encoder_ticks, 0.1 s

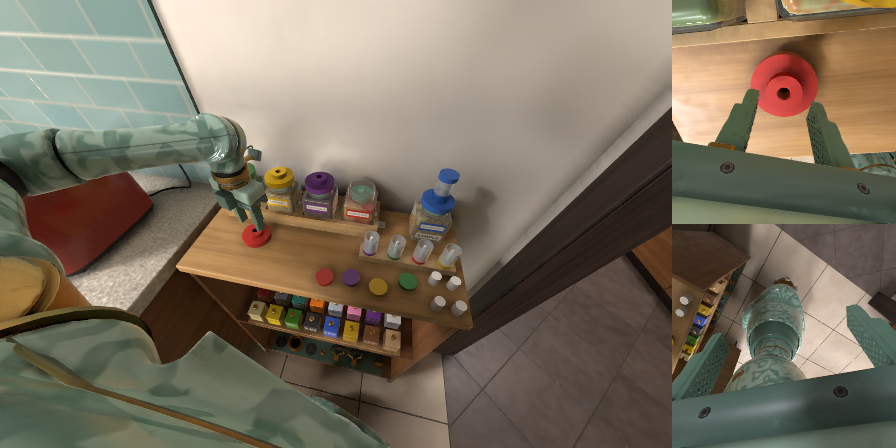R joints 160 74 -110 124 -116 151 -159, 299 -340 324, 0 -1 -100, -49 -87 1, 110. L joints 85 82 -83 121 118 -104 69, 382 390 62, -1 0 -100, -4 -100 0, 46. Torso joints 309. Base. Head 27 48. Camera 147 36 463, 59 31 -74, 46 -89 0
3873,2894,799,3462,733,3765,242,110,3014,2985,1103,3427,3387,868,2833,46,309,0,0,2048,2359,2595

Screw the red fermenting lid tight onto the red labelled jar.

3873,2894,799,3462,733,3765,242,110,3005,2983,1100,3424,3375,880,2826,46,309,0,0,2048,2358,2594
